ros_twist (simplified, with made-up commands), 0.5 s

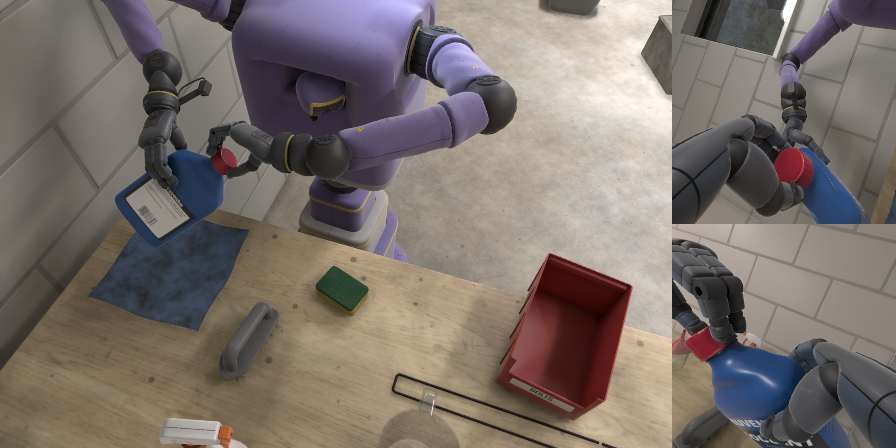R 556 -74 336, 35 43 -83, 89 12 44, 53, tips 14 5 106, 26 74 107, 7 74 107. L 524 16 376, 38 -68 -63, 29 73 -62, 33, tips 15 -14 105, 26 -63 106, 7 -63 106. Camera 982 459 980, -54 -27 -80, -41 91 -3

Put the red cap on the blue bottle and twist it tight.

right_twist: {linear: {x: 0.000, y: -0.001, z: 0.000}, angular: {x: 0.00, y: 0.00, z: 0.00}}
right_gripper: {position: 0.038}
right_thumb: {thumb_x: 0.003, thumb_y: 0.000, thumb_z: -0.002}
right_index: {index_x: 0.000, index_y: 0.000, index_z: 0.000}
right_middle: {middle_x: 0.000, middle_y: 0.000, middle_z: 0.000}
left_twist: {linear: {x: 0.002, y: -0.001, z: -0.001}, angular: {x: 0.72, y: -1.27, z: -1.19}}
left_gripper: {position: 0.018}
left_thumb: {thumb_x: 0.000, thumb_y: 0.000, thumb_z: 0.000}
left_index: {index_x: 0.000, index_y: 0.000, index_z: 0.000}
left_middle: {middle_x: 0.000, middle_y: 0.000, middle_z: 0.000}
